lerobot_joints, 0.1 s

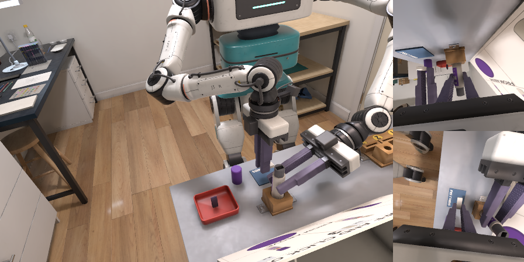R joints 57 25 -59 92 57 -104 133, 489 -131 53, 4 -2 -100, 98 20 3, 14. L joints 84 10 -130 63 -133 -31 -136, 578 -126 81, 21 -92 -33, 97 22 0, 27. Torso joints 320. Base. Camera 947 -297 540, -81 1 -59, 12 98 -14
{"right_j1.pos": 56.7, "right_j2.pos": 24.9, "right_j3.pos": -58.6, "right_j4.pos": 92.3, "right_j5.pos": 57.3, "right_j6.pos": -104.5, "right_j7.pos": 132.7, "right_grip.pos": 11, "left_j1.pos": 84.2, "left_j2.pos": 10.1, "left_j3.pos": -129.7, "left_j4.pos": 63.2, "left_j5.pos": -133.0, "left_j6.pos": -30.5, "left_j7.pos": -135.5, "left_grip.pos": 21, "t1.pos": 319.8, "forward.pos": 0.0, "left.pos": 0.0, "turn_left.pos": 0.0}

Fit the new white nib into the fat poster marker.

{"right_j1.pos": 62.1, "right_j2.pos": 26.6, "right_j3.pos": -65.5, "right_j4.pos": 98.7, "right_j5.pos": 55.3, "right_j6.pos": -104.3, "right_j7.pos": 133.5, "right_grip.pos": 0, "left_j1.pos": 84.1, "left_j2.pos": 10.1, "left_j3.pos": -129.7, "left_j4.pos": 63.2, "left_j5.pos": -133.0, "left_j6.pos": -30.5, "left_j7.pos": -135.6, "left_grip.pos": 0, "t1.pos": 320.0, "forward.pos": 0.1, "left.pos": 0.0, "turn_left.pos": 0.0}
